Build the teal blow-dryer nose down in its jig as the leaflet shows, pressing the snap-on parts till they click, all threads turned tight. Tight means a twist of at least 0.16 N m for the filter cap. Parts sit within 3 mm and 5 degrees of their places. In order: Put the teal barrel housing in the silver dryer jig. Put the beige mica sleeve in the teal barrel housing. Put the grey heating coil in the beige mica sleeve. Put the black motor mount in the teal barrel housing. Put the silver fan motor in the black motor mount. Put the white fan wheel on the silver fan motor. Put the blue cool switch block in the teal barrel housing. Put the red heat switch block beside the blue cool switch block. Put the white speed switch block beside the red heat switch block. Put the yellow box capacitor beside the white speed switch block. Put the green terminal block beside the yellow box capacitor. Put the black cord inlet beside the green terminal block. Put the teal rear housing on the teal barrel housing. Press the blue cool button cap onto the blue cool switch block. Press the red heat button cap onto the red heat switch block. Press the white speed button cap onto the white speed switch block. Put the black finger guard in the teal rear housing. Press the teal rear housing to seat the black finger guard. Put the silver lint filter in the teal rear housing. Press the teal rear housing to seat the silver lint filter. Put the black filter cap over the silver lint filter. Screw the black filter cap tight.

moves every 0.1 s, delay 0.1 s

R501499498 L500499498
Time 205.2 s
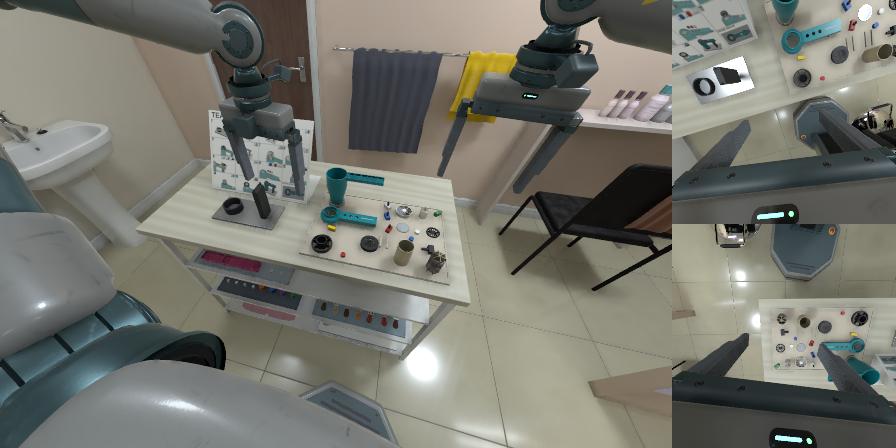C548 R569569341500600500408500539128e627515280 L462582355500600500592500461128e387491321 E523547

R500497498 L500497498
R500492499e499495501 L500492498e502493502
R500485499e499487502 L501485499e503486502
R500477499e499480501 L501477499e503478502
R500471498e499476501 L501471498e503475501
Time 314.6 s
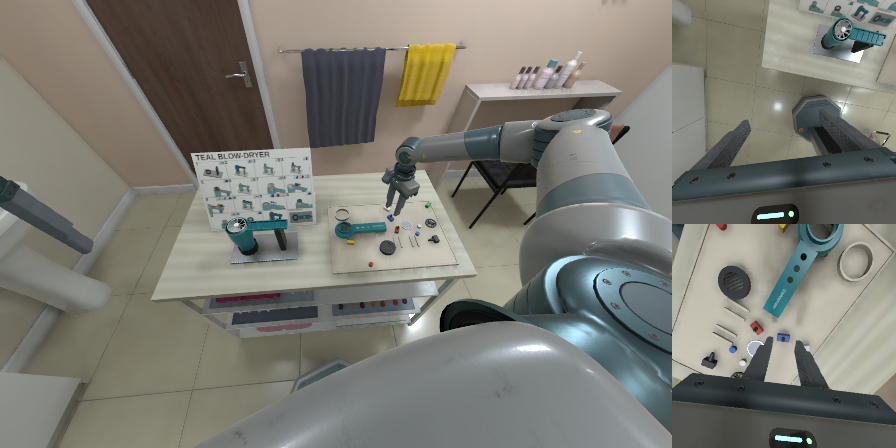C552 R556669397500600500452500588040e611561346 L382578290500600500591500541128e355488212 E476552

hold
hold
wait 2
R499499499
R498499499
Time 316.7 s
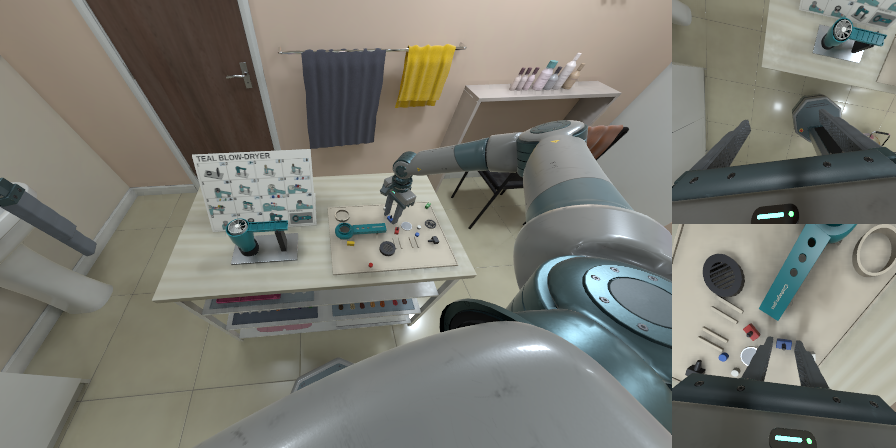C552 R555682397500600500451500587040e608568348 L382580290500600500591500541128e355489212 E476552

hold
R501499499500500500460
hold
hold
hold
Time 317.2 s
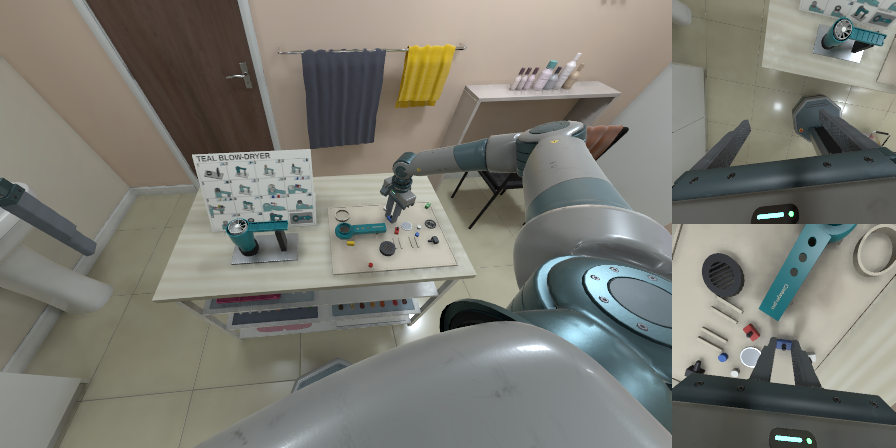C552 R556682397500600500451500587027e608568348 L382580290500600500591500541128e355489213 E476552

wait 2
R500492499
R499485498
R496474498
R490468496500501500500
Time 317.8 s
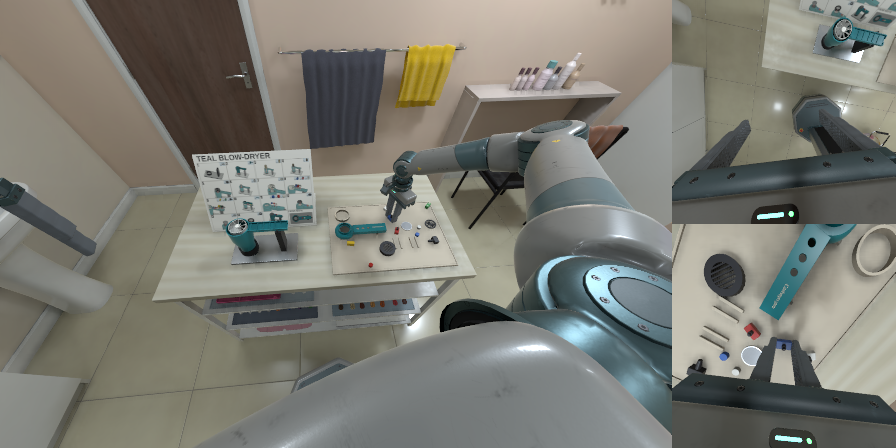C552 R556679397500600500451500587027e609566347 L382580290500600500591500541128e355489212 E476552

R476466493500502500500
R460468488500504500500e485487511
R446472484500505500500e474489517
R438475482500506500500
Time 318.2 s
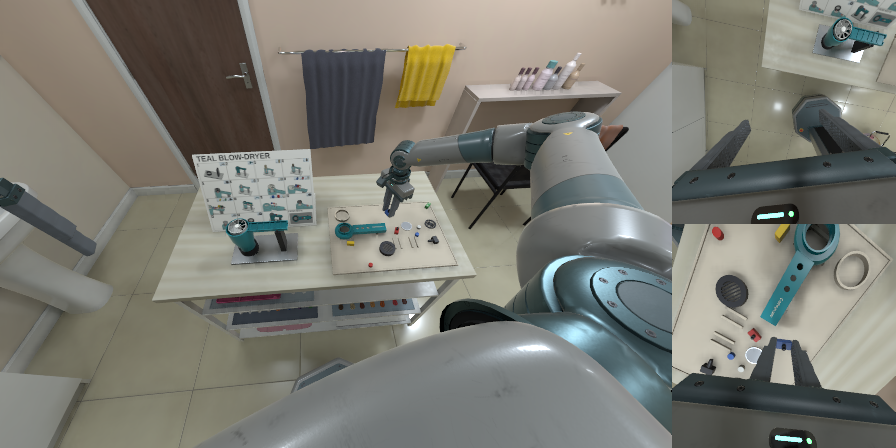C552 R546668395500600500454499589027e606561350 L382580290500600500591500541128e354489213 E476552

R435478481500506500500
R435479481500506500500
R435480480500506500500
R435479480500507500500e454495519
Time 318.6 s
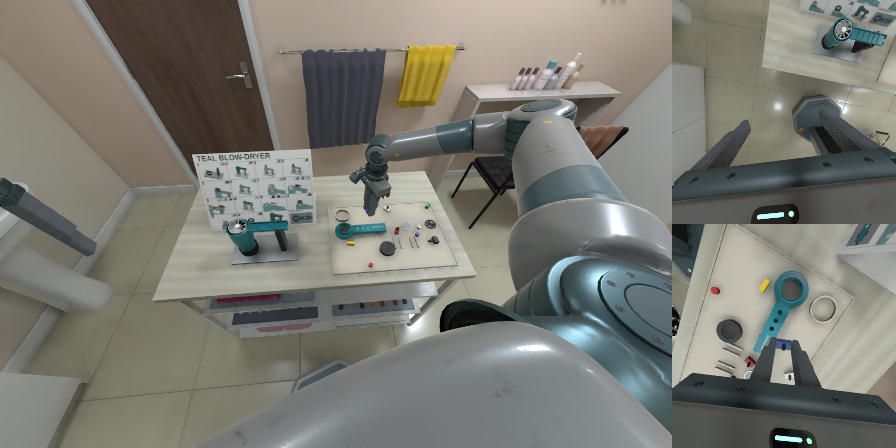C552 R525661389500600501461500592027e594560356 L382580290500600500591500541128e355489213 E476552

R435479481500507500500e451494518
R435479481499506501500e447494517
R435480481499506501500e445495515
R435480481500506501500e444493513
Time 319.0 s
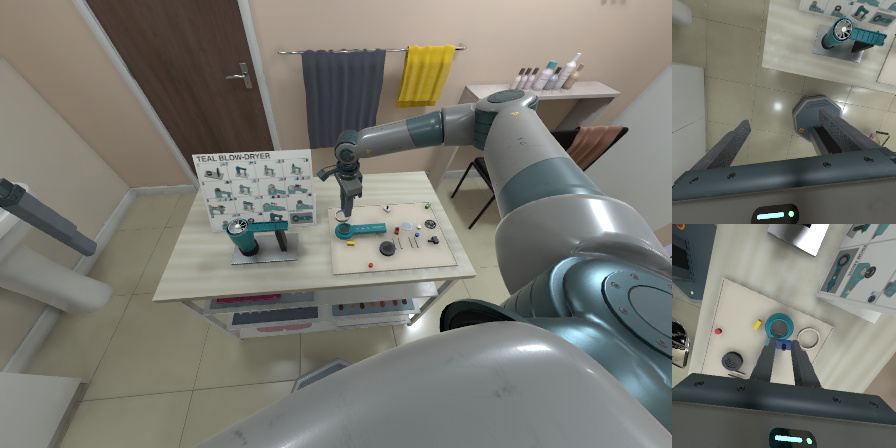C552 R502654382500600500468500595027e577558362 L382580290500600500591500541128e355489213 E476552

R435479481500506500500e444495510
R436479481500506500500e441494508
R436479481500506501500 Le499498504
R436481481501506501500
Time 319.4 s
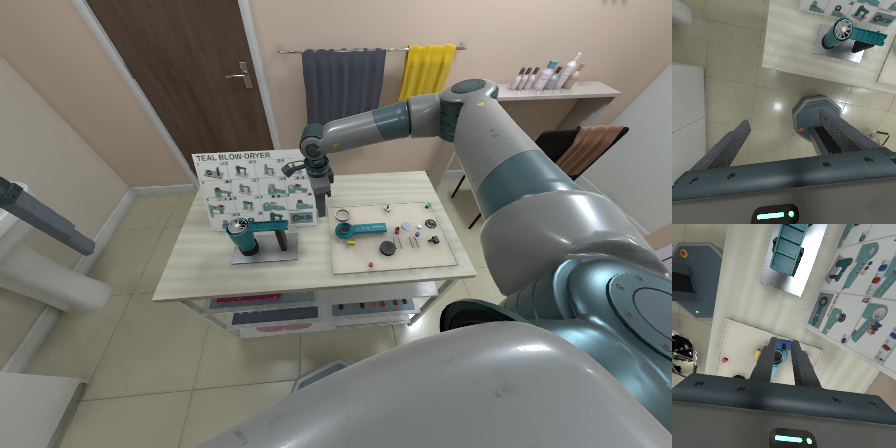C552 R480646376500600500475500597027e558554365 L382579290500600500591500541128e355489212 E476552

R435480481501507501500
R435484480500507500500
R435485481500506500500
R435487481500506500500
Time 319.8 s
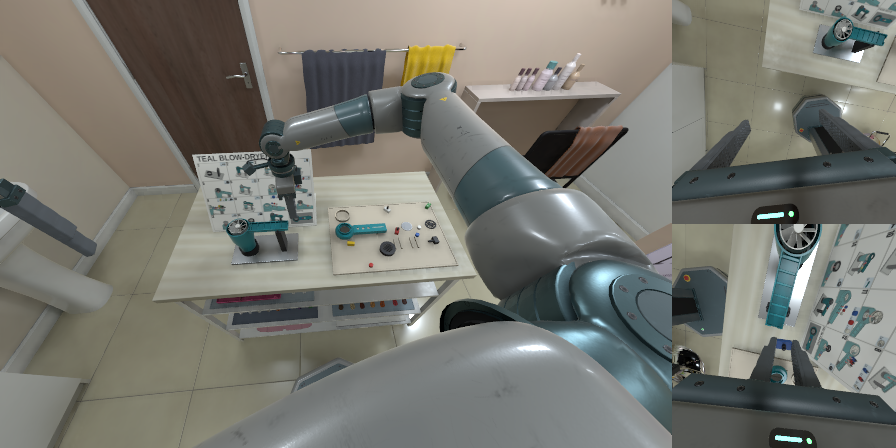C552 R457641370501600500483500599027e537553364 L382580290500600500591500541128e355489213 E476552

R438491482500506501500
R445496483501506501500
R457504487
R469511490501503501500
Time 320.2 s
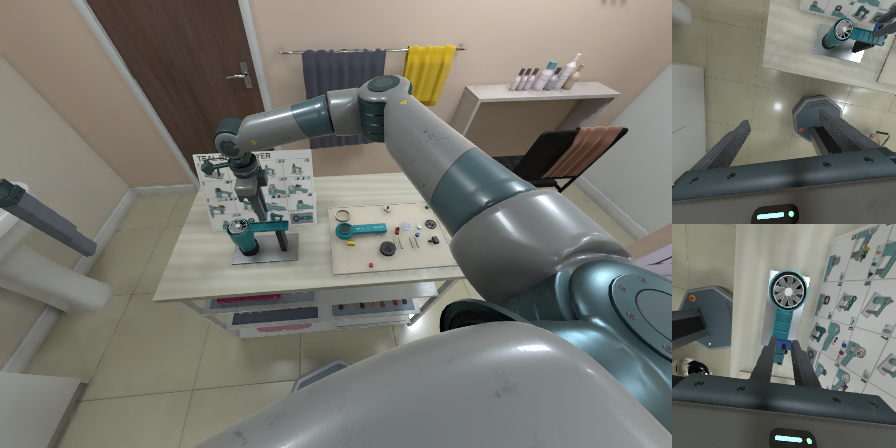C552 R439639365501600500489500599027e522553361 L382580290500600500591500541128e355489213 E476552

R483516494
R494517497
R500512499
hold
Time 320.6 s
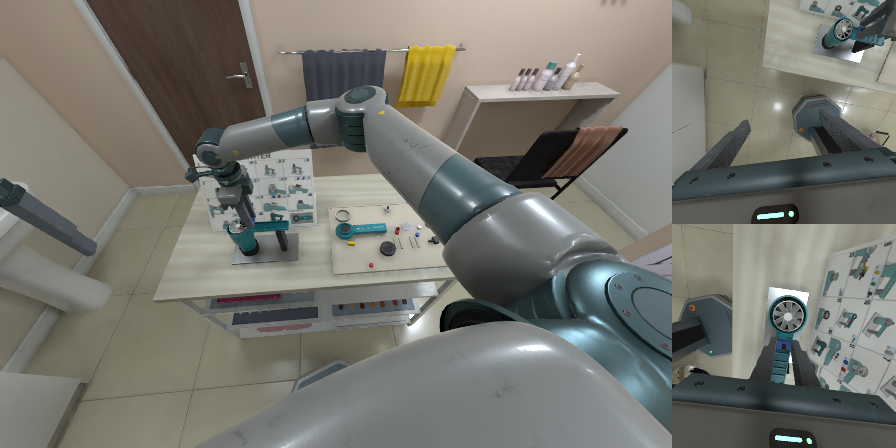C552 R430644362500600500492500600027e513557357 L383580290500600500591500541128e356489213 E476552

hold
hold
hold
hold
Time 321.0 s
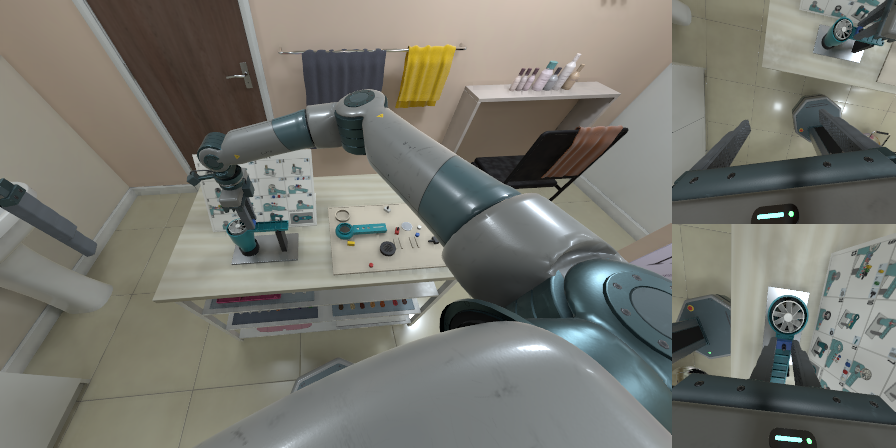C552 R430645362500600500492500600027e513558357 L382580290500600500591500541128e355489213 E476552

R502499500
R503499500
hold
hold
hold
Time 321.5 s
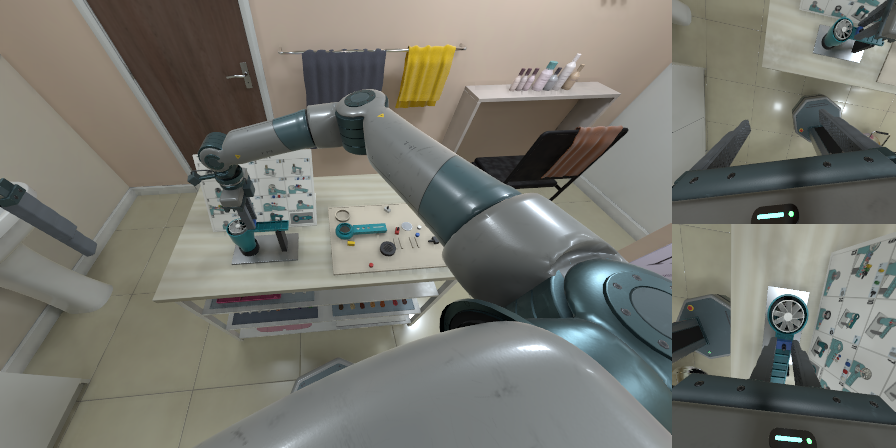C552 R430645362500600500492500600027e513558358 L382580290500600500591500541128e355489213 E476552

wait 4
R501499500500501500500
R501501499500502500500
R501502499
R501504499
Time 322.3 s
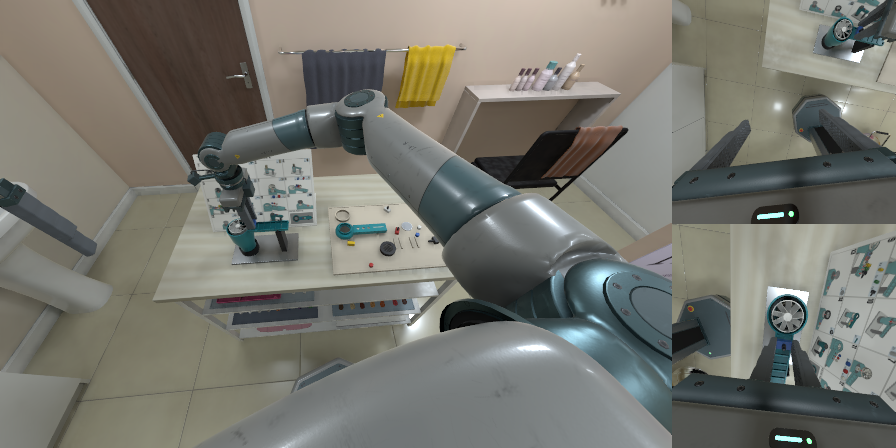C552 R430646362500600500494500600027e513558357 L382580290500600500591500541128e355489213 E476552

R502505499500501500500
R502507499
R502507499
R501506500
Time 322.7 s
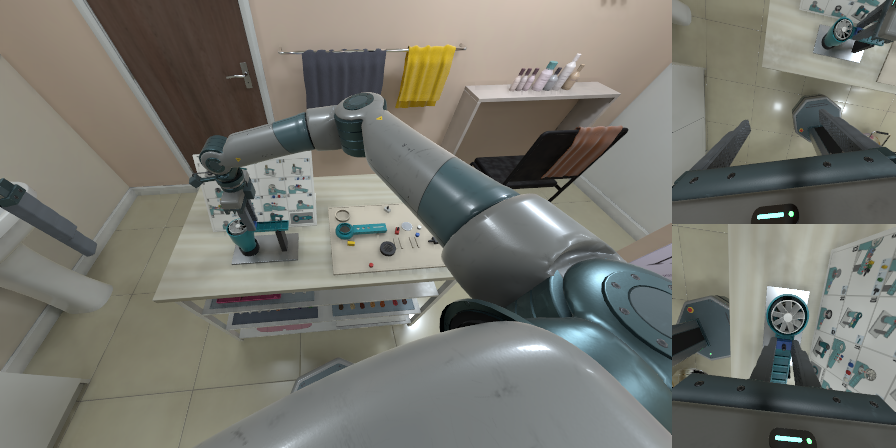C552 R430648362501600500494500600027e513559357 L382580290500600500591500541128e355489213 E476552

hold
R502499499
R502499499
hold
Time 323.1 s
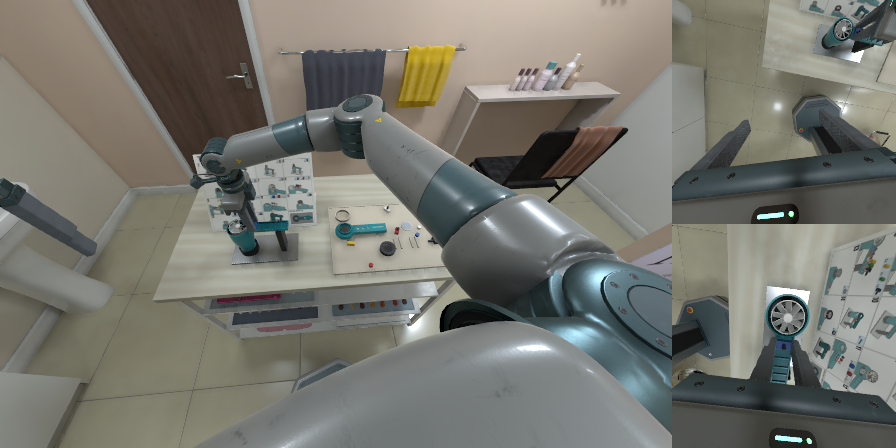C552 R430649362500600500494500600027e513560357 L382580290500600500591500541128e355489213 E476552

hold
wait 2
R501499500500500500510
R501499500500500500507
hold
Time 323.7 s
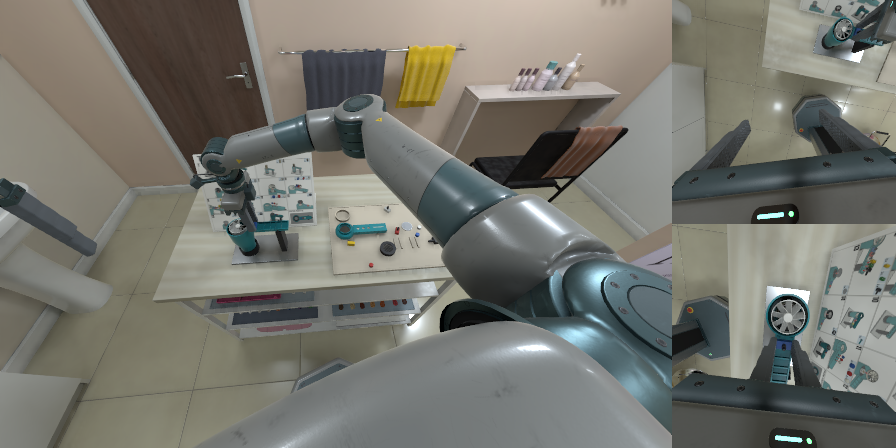C552 R430649362500600500494500600029e513560357 L382580290500600500591500541128e355489213 E476552

hold
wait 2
R502493499
R502485499
R502474499
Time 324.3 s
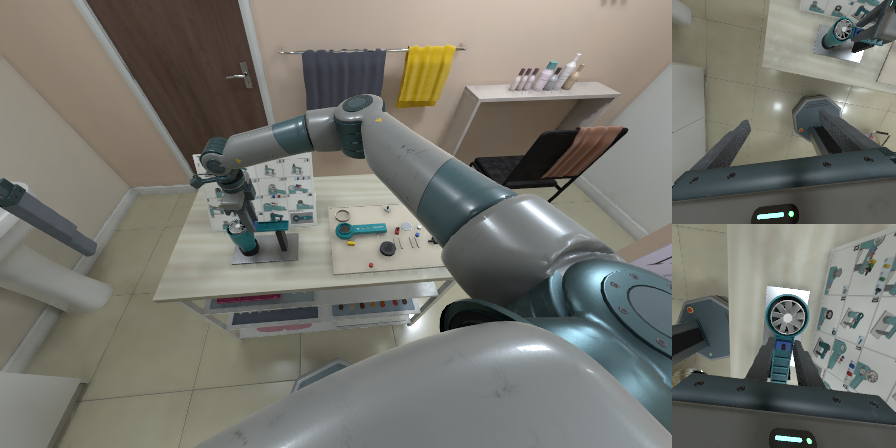C552 R430648362501600500494500600034e513559357 L382580290500600500591500541128e355489213 E476552

R504468500
R513471501500501500500
R526481503500502500506
R543494505499503500500
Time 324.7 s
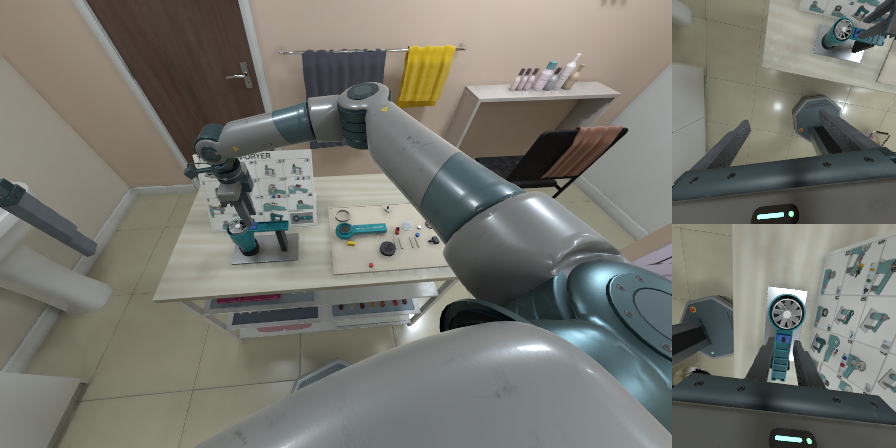C552 R432639363500600500495500600034e517553359 L382580290500600500591500541128e356489213 E476552

R556504508499504500500
R564512509499505500500
R566516509500505500500
R567517508500505500500
